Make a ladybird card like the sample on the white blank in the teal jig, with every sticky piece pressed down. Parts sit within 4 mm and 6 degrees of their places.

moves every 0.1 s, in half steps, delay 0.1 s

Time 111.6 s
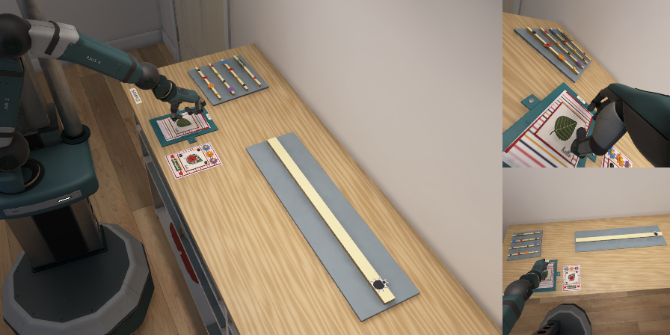C547 R460761546500600500590501543026t516519607i516576608m506543574e369659498

R596494514
R598494513501506498500t500500499
R598496513501506498500
R596496514501504498500
R594494514501504498500
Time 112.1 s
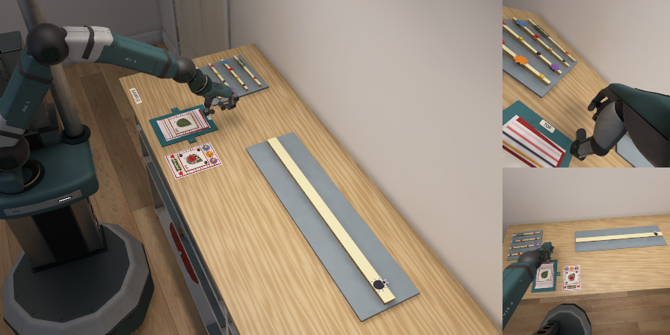C547 R486759550500600500592500539026t516518606i516576608m506543574e386670504

R591494513501504498500
R580496510
R567498510501502498500
R545496506501502498500
hold
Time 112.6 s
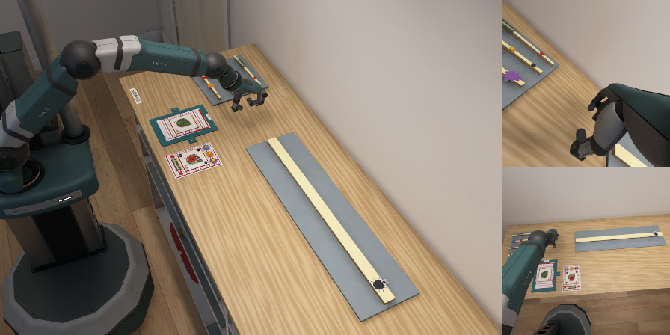C547 R505758553500600500593500536026t516518606i516576608m506543574e399683508

R504498499
hold
hold
hold
hold
B505500501
